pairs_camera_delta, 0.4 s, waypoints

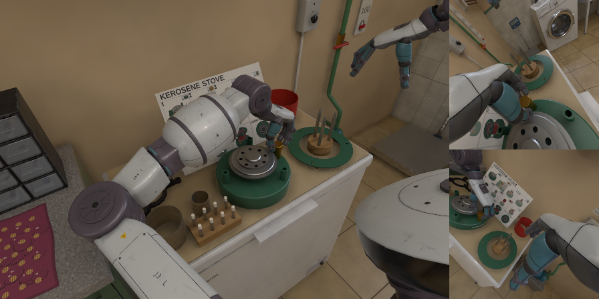R 461 -219 811, 6 75 66, -75 -40 53, 119, tips 21 -14 152, 30 130 154, 6 130 155. L 176 -22 900, 4 76 65, -74 46 -49, 36, tips 23 -29 153, 34 -85 155, 8 -85 153. Camera 720, -5 -75 -66

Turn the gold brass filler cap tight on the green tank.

R: position x=+0 y=+0 z=+0 rotation rx=+0.0 ry=+0.0 rz=+0.0 thumb thumb_x=+0 thumb_y=+0 thumb_z=+0 index index_x=+0 index_y=+0 index_z=+0 | L: position x=+0 y=+0 z=+0 rotation rx=-1.0 ry=-29.5 rz=-26.5 grip=+1 thumb thumb_x=-1 thumb_y=+1 thumb_z=+0 index index_x=+0 index_y=-2 index_z=+0 middle middle_x=+0 middle_y=-1 middle_z=+1
